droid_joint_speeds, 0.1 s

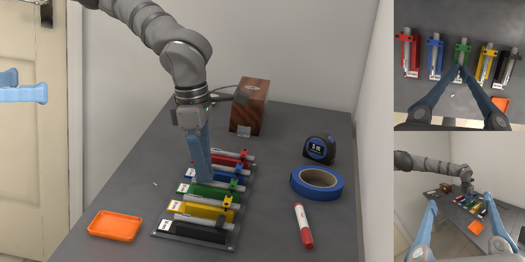R joints -15 53 6 143 -114 30 -31, 441 -170 264, 68 73 -7, 73 -67 16, 124. L joints 85 1 -101 44 -119 82 22, 723 20 52, 23 0 -97, 0 -100 0, 3. Camera 886 -983 620, -17 89 -42, 97 22 8

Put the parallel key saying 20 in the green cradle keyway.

[0.00, 0.00, 0.00, 0.00, 0.01, -0.01, -0.01, 0.00, 0.03, 0.34, -0.11, 0.88, -0.52, -0.43, 0.95, 1.00]
